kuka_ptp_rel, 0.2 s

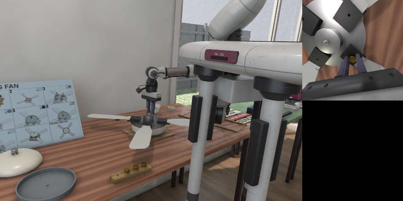R joints 44 111 -81 123 -68 86 146, 602 142 104, 0 0 -100, 91 41 0, 21. Torso joints 505. Base. Camera -510 637 490, 88 -39 -25, -40 -92 4

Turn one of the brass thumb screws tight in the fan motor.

PTP_REL {A1 -0.35, A2 -1.62, A3 0.82, A4 0.01, A5 -0.95, A6 1.58, A7 -11.09}
GRIP(35.0)
